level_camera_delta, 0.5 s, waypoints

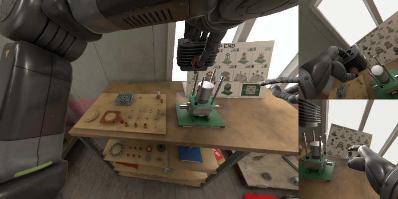R 358 230 230, -32 82 47, 30 -38 87, 0, tips 33 78 94, 29 110 121, 5 40 64, -10 38 59, -22 37 55. L 140 87 312, 5 87 48, -12 48 -87, 51, tips 14 -8 125, 23 -75 125, 8 -73 126, -10 -43 56, -22 -42 51. Base. Head 25 30. Camera 409, -5 64 77, 100 8 0

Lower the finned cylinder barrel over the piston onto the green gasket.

R500500499t500501500i500500500m500500500r500499500l500500500 L565503479503500499485t505451487i499519495m498520492r500501500l500500500 B500500500
